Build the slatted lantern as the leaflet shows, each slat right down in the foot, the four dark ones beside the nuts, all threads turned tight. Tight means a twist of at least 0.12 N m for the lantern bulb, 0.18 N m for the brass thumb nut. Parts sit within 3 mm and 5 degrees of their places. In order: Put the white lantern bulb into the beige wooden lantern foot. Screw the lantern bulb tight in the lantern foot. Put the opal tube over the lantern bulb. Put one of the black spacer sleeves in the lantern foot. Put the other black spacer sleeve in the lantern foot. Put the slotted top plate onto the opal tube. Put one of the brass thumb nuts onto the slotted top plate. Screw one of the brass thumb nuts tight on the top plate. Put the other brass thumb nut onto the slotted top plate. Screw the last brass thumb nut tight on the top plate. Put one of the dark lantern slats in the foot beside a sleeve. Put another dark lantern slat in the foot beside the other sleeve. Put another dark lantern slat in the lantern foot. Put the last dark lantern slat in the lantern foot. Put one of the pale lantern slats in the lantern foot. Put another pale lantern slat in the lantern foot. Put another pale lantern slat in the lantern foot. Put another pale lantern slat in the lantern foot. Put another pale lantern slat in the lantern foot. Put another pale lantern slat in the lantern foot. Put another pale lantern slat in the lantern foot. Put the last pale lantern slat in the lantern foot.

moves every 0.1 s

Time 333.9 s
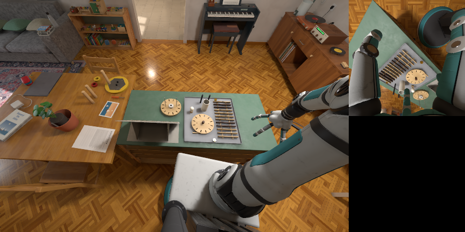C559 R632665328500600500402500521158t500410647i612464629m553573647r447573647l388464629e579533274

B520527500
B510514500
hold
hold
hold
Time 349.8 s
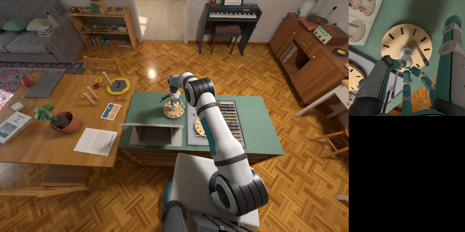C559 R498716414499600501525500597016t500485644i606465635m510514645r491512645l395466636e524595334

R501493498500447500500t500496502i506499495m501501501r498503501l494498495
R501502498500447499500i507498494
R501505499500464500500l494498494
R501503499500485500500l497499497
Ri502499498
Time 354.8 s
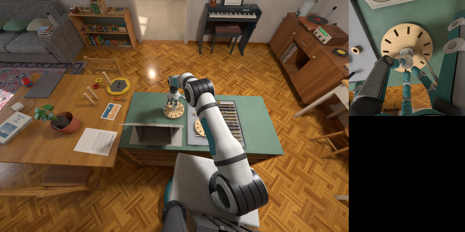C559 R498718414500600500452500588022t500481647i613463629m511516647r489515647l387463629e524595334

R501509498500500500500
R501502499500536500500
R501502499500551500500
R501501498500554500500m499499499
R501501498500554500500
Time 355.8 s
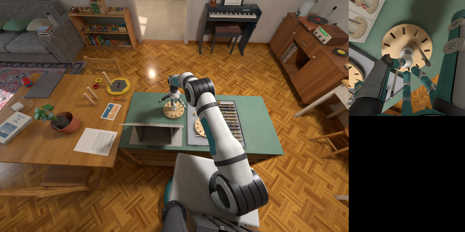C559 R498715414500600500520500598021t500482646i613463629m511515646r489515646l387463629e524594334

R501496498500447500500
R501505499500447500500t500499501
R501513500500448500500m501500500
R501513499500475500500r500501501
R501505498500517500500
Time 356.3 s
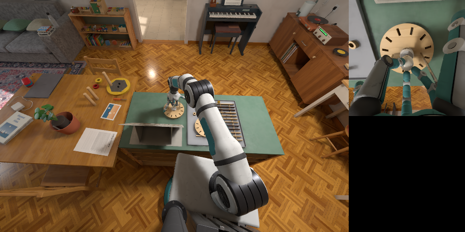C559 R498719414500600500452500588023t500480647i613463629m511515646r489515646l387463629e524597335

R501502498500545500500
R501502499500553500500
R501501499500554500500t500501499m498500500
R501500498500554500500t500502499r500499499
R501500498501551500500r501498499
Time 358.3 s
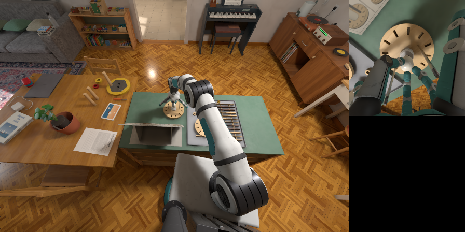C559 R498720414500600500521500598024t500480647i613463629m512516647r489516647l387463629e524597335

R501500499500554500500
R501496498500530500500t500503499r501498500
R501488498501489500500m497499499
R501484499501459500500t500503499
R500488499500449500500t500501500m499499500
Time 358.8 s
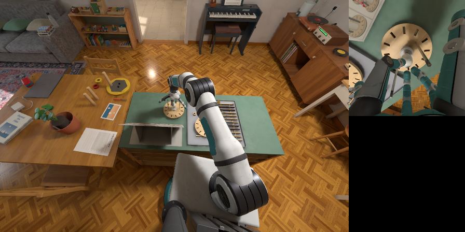C559 R498716414500600501518499598020t500482646i613463629m510515646r490515647l387463629e524594334

R501498498499447500500t500499500m501500501r499500500
R501507499500447500500
R501513499500449500500r499501500
R500511499500479500500
R500504499500521500500
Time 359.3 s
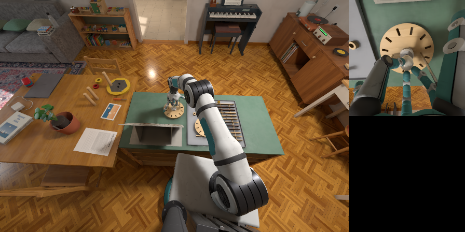C559 R498719414500600500454500589022t500481647i613463629m511515647r489515647l387463629e523597335

R501502498500546500500
R501502498500553500500
R501501498500554500500m499500499
R501501498500554500500
R501500499501549500500r501499500
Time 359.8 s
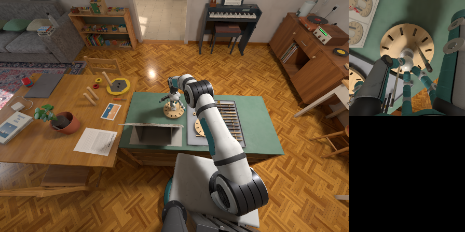C559 R498720414500600500546500589024t500480647i613463629m512516647r488516647l387463629e523598335

R501494499501515500500
R501486498500474500500
R501485499500453500500
R501491499500448500500
R501501498500447500500
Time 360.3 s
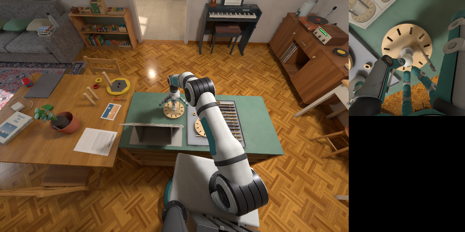C559 R498716414500600500490500600022t500481647i613463629m511516646r489515647l387463629e524594334

R500510499500447500500
R501514499500458500500r499500500
R501509498500496500500
R501502499500533500500m500500501
R501502498500550500500
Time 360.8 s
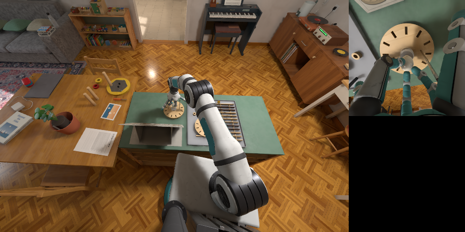C559 R498720414500600500477500597023t500480647i613463629m512516647r488516647l387463629e523597335

R501501498500554500500
R500501498500554500500
R500501499500554500500r501499499
R501497499500537500500m499499499
R501490498500497501500t500502499
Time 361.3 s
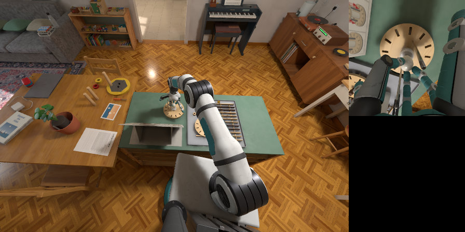C559 R498719414500600500553500585024t500480647i613463629m512516647r489516647l387463629e523598335

R501484498501464501500t500503499m498498499
R501487499501450500500t500501500m499499500
R501495499500447499500
R500505499500447500500m501500500
R500513499500448500500
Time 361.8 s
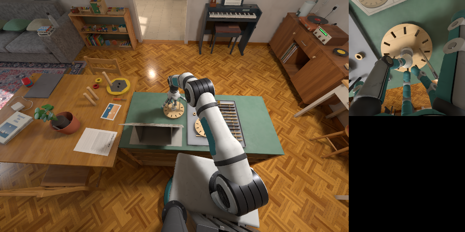C559 R498717414500600500463500593021t500481647i613463629m511515647r489515646l387463629e524595334

R501513498500471500500
R501505499500513500500
R501502498500542500500r500500501
R501502498500552500500m499501500
R501502498500554500500
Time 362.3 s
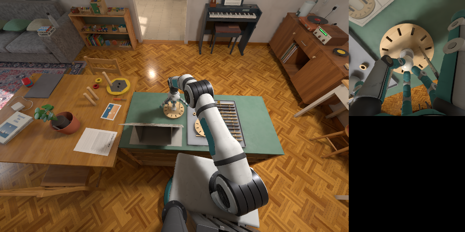C559 R498720414500600500505500600023t500481647i613463629m512515647r489516647l387463629e523597335

R501501499500555500500
R501501499500553500500
R501496499500522500500m498500500
R501488498501481500500t500501499r500499499
R501485498501456501500
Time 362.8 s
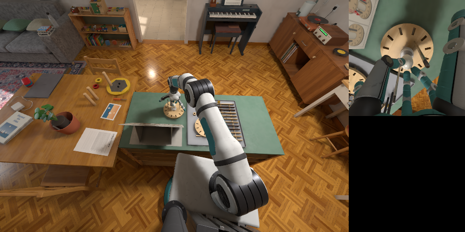C559 R498717414500600500533500594022t500481646i613463629m510516647r489515647l387463629e524596334

R500489499500448500500m500499500
R501499499500447500500
R500508499500447500500m501500500
R501514498500452500500
R501511498500487500500
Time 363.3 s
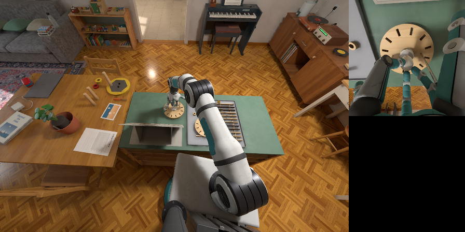C559 R498720414500600500447500585022t500481646i613463629m511516647r488515646l387463629e524597334

R501503499500528500500t500500501
R501502498500549500500t500500501r500501501
R501501499500554500500m499499500
R501501499500554500500
R501500498500554500500t500502499m499499499
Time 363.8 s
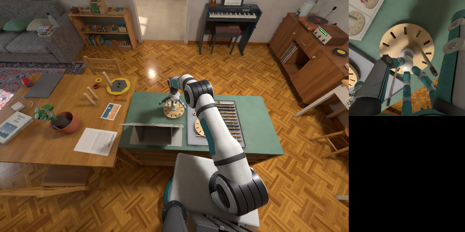C559 R498720414500600500532500595025t500479648i613463629m512516647r488516647l387463629e523598335

R501498498500544500500
R501492499500506500500m498499499r501498499
R501485499500468500500t500503499
R501486499501451500500t500502499
R500492499501447501500t500500499m500499500
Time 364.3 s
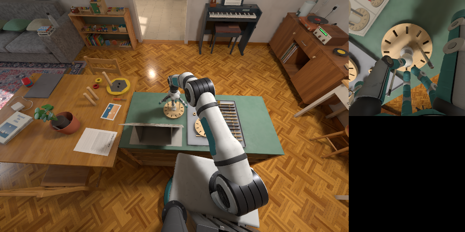C559 R498716414500600501506499600021t500482646i613463629m510515646r489515647l387463629e524594334

R500503498500447500500t500499500m501500500r500501500
R501511499500447500500
R501514498500464500500
R501507499500504500500
R501502499500538500500
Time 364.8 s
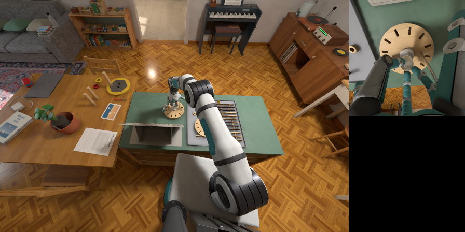C559 R498720414500600500463500593023t500480647i613463629m512515646r489516647l387463629e524597335

R501502498500552500500r500499500
R501501498500554500500
R501501498500554500500m499500500
R501500499500554500500t500502500r500498500
R501496499500530500500m498500501
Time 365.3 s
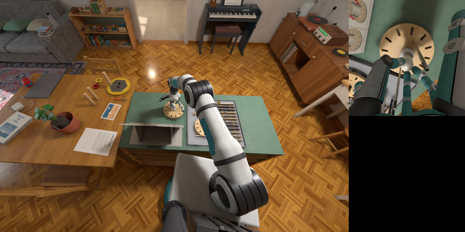C559 R498720414500600500553500585024t500480647i613463629m512516647r489516647l387463629e523598335

R501489498500488500500m498500500
R501485498500459500500t500503499r500498499
R500488499500449500500t500501499r500500499
R500497499500447500500t500499500m501500500r500501500
R501507499500447500500t500499500m501500500
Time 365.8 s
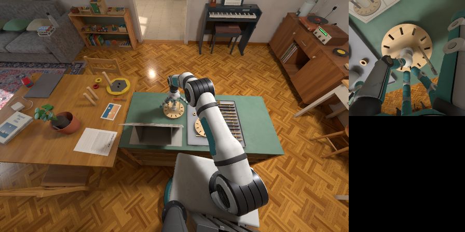C559 R498717414500600500478500598021t500482647i613463629m511515647r489515646l387463629e524594334

R501514499500449500500
R501511499500479500500
R500504499500521500500
R501502498500546500500
R501501498500553500500
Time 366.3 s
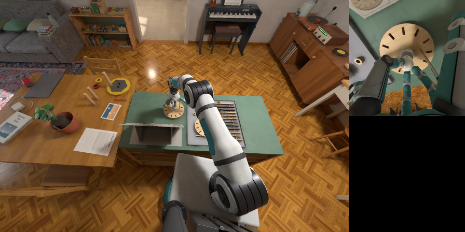C559 R498720414500600500489500599024t500480647i613463629m512516647r489516647l387463629e523598335

R501501498501554500500
R501501499501551500500m499499500
R501500499500541501500r500499499
R501500498500523501500t500502499m498499499
R501500498500508500500t500503499m498499499r500498499
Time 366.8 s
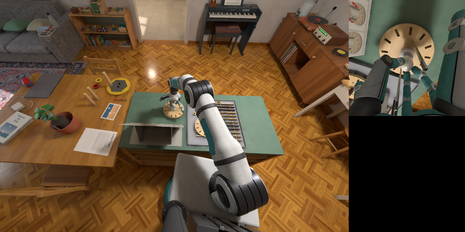C559 R498720414500600500553500585024t500480647i613463629m512516647r488516647l387463629e524598335

hold
R501500499500501500500t500503499r501498500
Rm498499499
R501497498500496500500
R501489498500479500500t500504498
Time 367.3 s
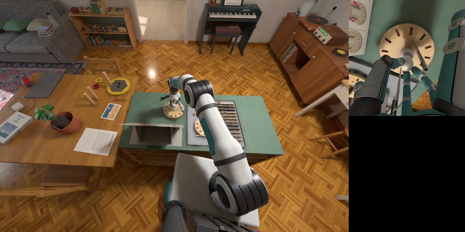C559 R498720414500600500547500588023t500480647i613463629m511516647r488516647l387463629e524598335

R501484499500462500500m498498499
R501487499500453500500t500501500m500499500
R501496498500449500500t500498501r500501500
R500507498500448500500r500501500
R500514499500449500500
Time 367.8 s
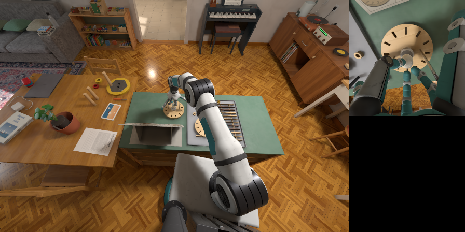C559 R498718414500600500460500592021t500481646i613463629m510515646r489515647l387463629e524595334

R501512499500479500500
R501504499501521500500
R501502498500546500500m501501501
R501502498500553500500
R501501499500554500500r499499500
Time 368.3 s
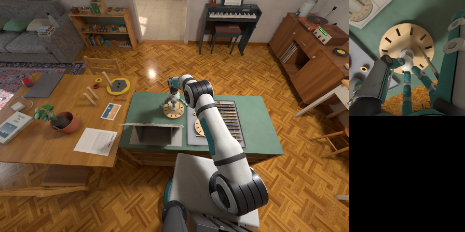C559 R498720414500600500509500600024t500480647i613463629m512516647r489516647l387463629e523598335

R501501498500554500500
R501500498500549500500m499500500
R501493498500514500500m499500499
R501486499500474500500t500502499m498500499r500498499
R501485499501453500500
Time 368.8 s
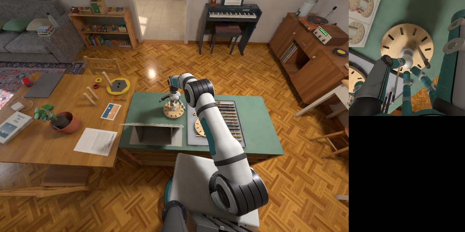C559 R498717414500600500529500596022t500481646i613463629m511516646r488515647l387463629e524596334

R501491499501448501500r501500500
R501501498500447500500m500499500
R501510499500447500500t500500501
R500514499500458500500
R501509498500496500500
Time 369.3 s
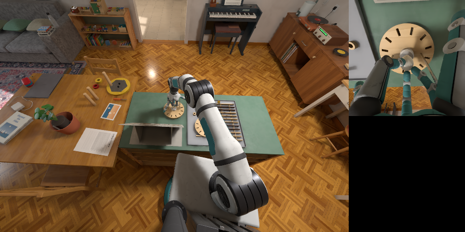C559 R498720414500600500448500586022t500481647i613463629m511515646r489516647l387463629e524597335

R501502498500533500500
R501502498500550500500
R501502499500554500500t500500499
R501502499500554500500m500501500
R501501498500554500500t500501499r499499499
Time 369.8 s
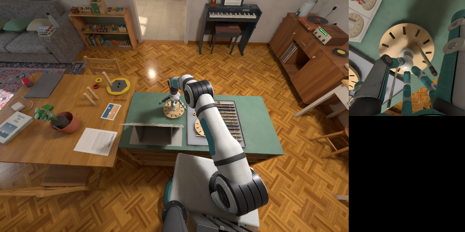C559 R498721414500600500536500593024t500479647i613463629m512515647r489516647l387463629e523598335

R501498498500538500500t500502499m499501500
R500490498500497500500
R500484499500463500500t500503499
R501487499500450500500t500501500m499499500
R501495499500447500500m500499500
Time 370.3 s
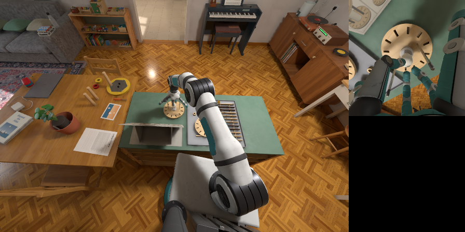C559 R498716414500600500502500600022t500482646i613463629m511516647r488515646l387463629e524595334

R501505498500447500500r501500501
R501513499500448500500
R501513499500471500500
R501505499500513500500
R501502498500543500500
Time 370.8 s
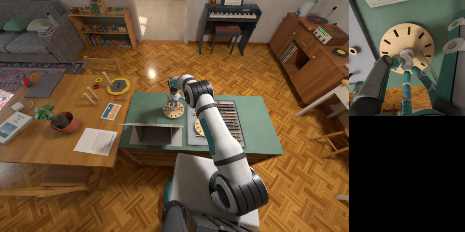C559 R498720414500600500466500594023t500481647i613463629m512515647r489516647l387463629e523598335

R501502498500553500500
R501501498500554500500r500499499
R500501498500554500500
R500501499501552500500
R501495499501522500500m499500500
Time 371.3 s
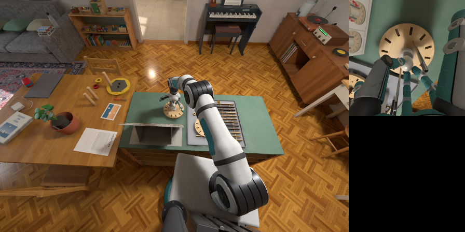C559 R498720414500600500555500584024t500480647i613463629m512516647r488516647l387463629e523598335

R501487498500481500500
R501485499500456500500
R501490499500448501500
R501499498500447500500
R501508498500447500500
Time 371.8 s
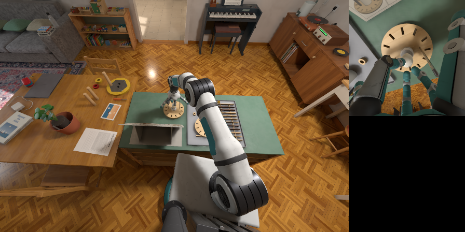C559 R498717414500600500474500597022t500481647i613463629m511516647r489515646l387463629e524595334

R500514499500452500500
R501510499500487500500
R501503499500528500500
R501502498500549500500
R501501498500554500500
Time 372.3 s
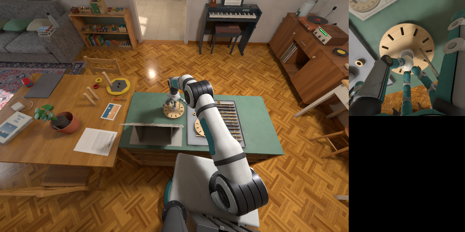C559 R498721414500600500493500600023t500480647i613463629m512516647r489515646l387463629e523598335

R501501498500554500500
R501501499500554500500m499499499
R501499499500544500500r500500501
R501492498500506500500
R500485499501468500500
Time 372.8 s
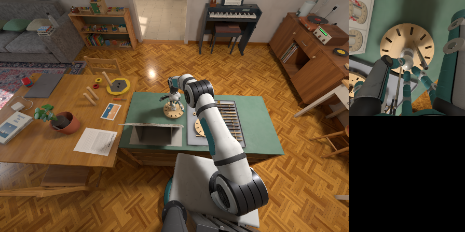C559 R498719414500600500543500590023t500481647i613463629m511515646r489516647l387463629e524597334

R500486499501451500500
R501493498500448500500r500500499
R501503498499447500500
R501511499500447500500
R501514499500464500500
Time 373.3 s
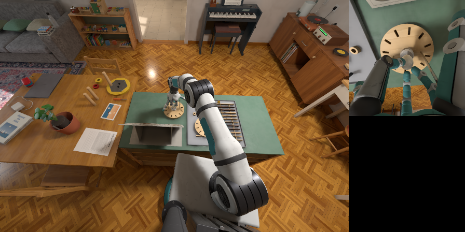C559 R498720414500600500451500587022t500481647i613463629m511515646r489516646l387463629e524597334

R501507499500504500500
R501502498500538500500
R501502498500552500500m500501501r500499500
R501501499500554500500
R501501499500554500500
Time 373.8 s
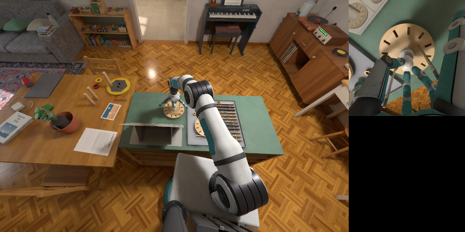C559 R498721414500600500521500598024t500480647i613463629m512516647r489516647l387463629e523598335

R501501499500554500500m499500500
R501496499501530500500r500499500
R501488499501489500500m498499500
R500484499500459500500
R501489498500449500500m499499500
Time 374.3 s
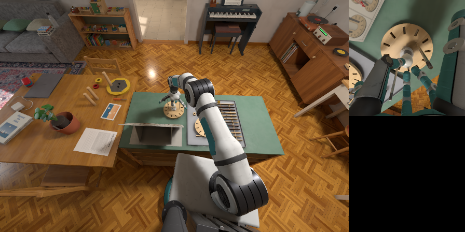C559 R498717414500600500518500598022t500481647i613463629m511516647r489515647l387463629e524595334

R501497498500447500500m500500499
R501507498500447500500
R500514499500449500500m501500500
R500511499500479500500
R501504499500521500500
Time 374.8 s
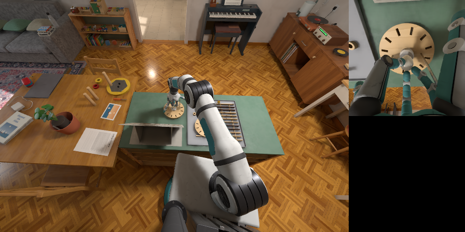C559 R498721414500600500454500589022t500481647i613463629m512515647r489515647l387463629e523598335

R501502498500546500500
R501501498500553500500
R501501499500553500500m498500499
R501500499500550500500
R501499498501542500500m497499499
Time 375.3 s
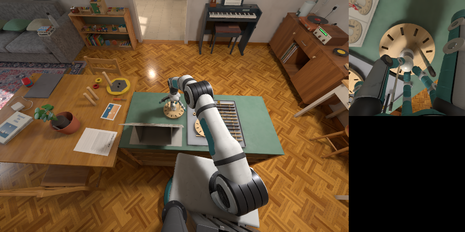C559 R498721414500600500542500591026t500479647i613463629m513516647r489517647l387463629e523599335

R501499499501524500500t500503499
hold
Rt500504499m497498499r501497499
Rt500504498
R501498498t500502498m498500499r499499499
R501493498500497500500t500498498m501504499r496502499
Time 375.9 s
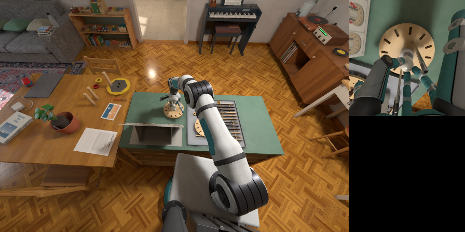C559 R498721414500600500554500584025t500479647i613463629m512516647r489517647l387463629e523598335

R500490499500490500500t500497498m501504498r496503498
R500491499500477500500t500496499m502504499r497504500
R501495499500464500500t500497501m502502501r499503501
R501497499500454500500m502501501
R501499499500450500500
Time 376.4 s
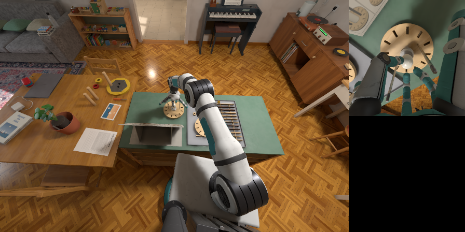C559 R498718414500600500505500600034t500475646i613463629m514521647r485520647l387463629e524596334

R500502499500451500500
R501505499500458500500
R501507498500476500500
R501507498
R501504498
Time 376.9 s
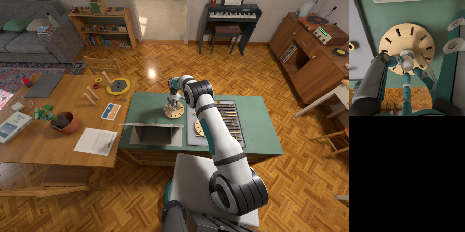C559 R498721414500600500449500586034t500475647i613463629m515520647r485520647l387463629e523598335

hold
hold
Rt500502500m499498500r502498500
R500499499t500505500m497496500r503496500
Rt500505500r503495500
Rt500505500m497496500r503495500
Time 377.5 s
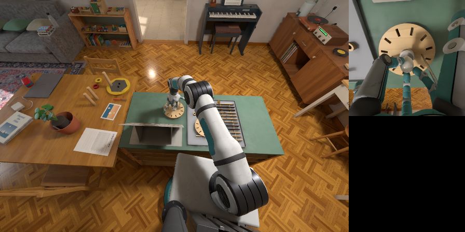C559 R498722414500600500450500586028t500478647i613463629m513518647r487518647l387463629e523599335

Rt500502499m499499499r501498499
Rt500509495i497501503m496494496r505494495l503501503
Rt500515491i494502505m492489493r509489492l506502505
Rt500518489i494502505m490486491r510486490l506502505
R501498499500506501500i494502505r510487491l506502505
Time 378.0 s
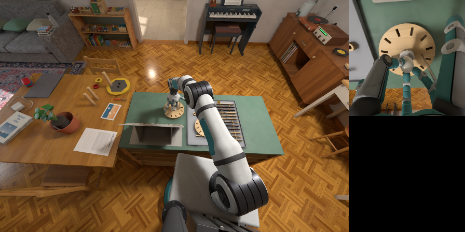C559 R498722414500600500450500587025t500480646i607465634m512517646r488516646l393465634e523599335

R501498499500523501500t500517491i494502505m491487492l506502505
R501498499500539500500i494502505r509487492l506502505
R500498499500547500500i494502504m489488492l506502504
R500498499500550500500i494502504r506486493l506502504
R500499499500551500500m486490492r505486493l506502504
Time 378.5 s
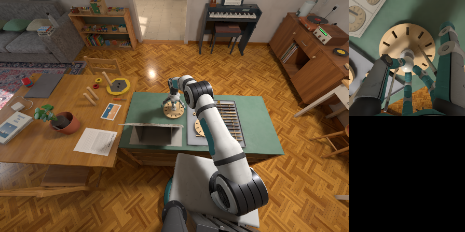C559 R498722414500600500525500597023t500481646i599468640m515513646r492518646l401468640e523599335

R500499499501544500500i494502503r503485493l507502504
R501500499501525500500
R502500499500508500500i496501502m486494493r502482492
Ri495501502l504501502
hold
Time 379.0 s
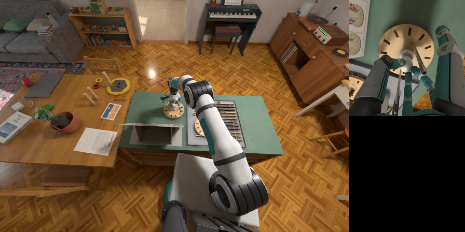C559 R497721414500600500554500584021t500482645i592470644m511513645r492518646l408470644e523599335

R501499499t501515491i496501502m489495494r502482492l503501502
Rt501512493i499501501m491497496r500484493l502501501
Rt500505497i502500499m499497498r504494496l499500499
Rt500501500i505498497m503500501r502498499l495499497
Rt500499500i507497496m503501501r501499499l492498496
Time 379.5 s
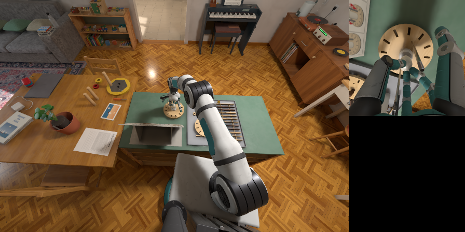C559 R497720414500600500554500584016t500484644i592470643m508512643r490514645l407470643e523598335

R502503497500500500500t500498501i510497494m504503502r500501500l490497494
R502504497t500494502i512496492m505506503r497504501l487496491
Rt500492503i513496491m505507503r496506502l485495489
R502503497t500491503i510497492r495506503l487496490
R502496498500496500500t500493502i508498494r496505502
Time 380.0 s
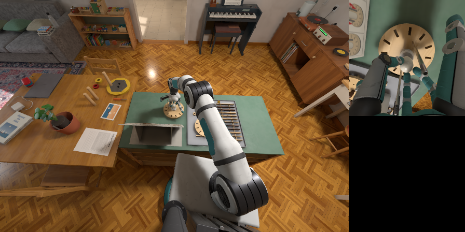C559 R498722414500600500554500584032t500476647i608465633m514519647r486519647l388464631e523599335

R502488498500491500500t500497500i505498496m501502500r498502500
R501488498500480500500t500500499m501501500
R501494498500466500500t500501500r500499500
R500497499500455500500t500501500
R501499499500450500500
